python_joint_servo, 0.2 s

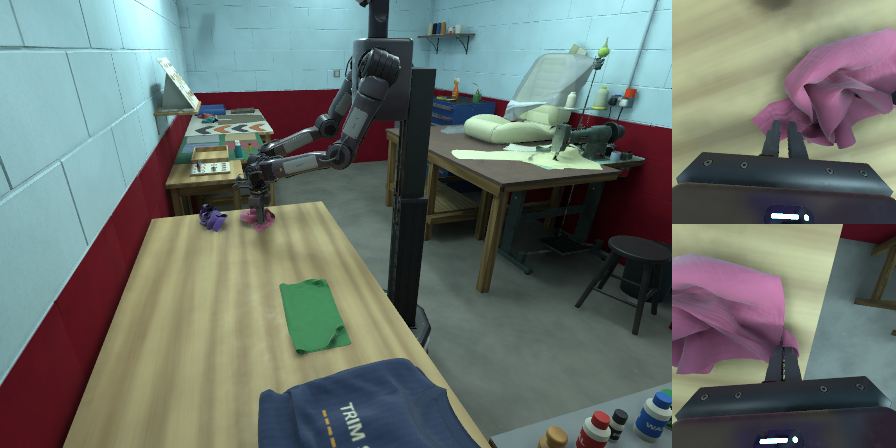R joints 28 1 -19 45 -33 -69 20, 539 -112 815, -1 2 -100, 45 -89 -3, 2. L joints 20 -5 -18 58 -15 -77 22, 514 64 831, -1 -2 -100, -18 -98 2, 10. Torso joints 910. Base. Camera 267 1471 1463, -4 -91 -42, -100 4 0
right.servo_j([0.497, 0.021, -0.328, 0.790, -0.572, -1.202, 0.354])
right.gripper.move(0.002)
left.servo_j([0.348, -0.082, -0.317, 1.004, -0.256, -1.347, 0.391])
left.gripper.move(0.010)
torso.move(0.910)
base.move(0.000, 0.000, 0.000)

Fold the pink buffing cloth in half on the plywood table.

right.servo_j([0.499, 0.021, -0.334, 0.780, -0.565, -1.194, 0.352])
left.servo_j([0.335, -0.076, -0.297, 1.045, -0.270, -1.378, 0.385])
left.gripper.move(0.036)
